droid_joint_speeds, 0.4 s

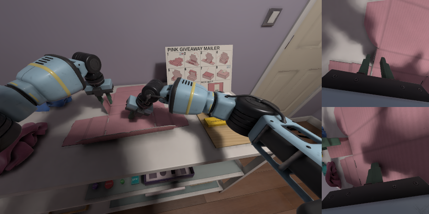R joints 117 13 -84 76 -95 55 -117, 629 72 17, 24 55 -80, 5 -83 -56, 0. L joints 127 17 -85 46 83 -89 32, 719 194 55, 14 0 -99, 4 -100 1, 29. Torso joints 284. Base. Head -9 40. Camera 232 -14 394, 76 -12 -64, -16 -99 0

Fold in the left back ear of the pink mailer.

[0.00, 0.00, 0.00, -0.02, 0.01, 0.01, -0.02, 1.00, 0.00, 0.00, 0.00, 0.00, 0.00, 0.01, 0.00, 0.81, 0.000, 0.000, 0.000, 0.000, 0.00, 0.00]
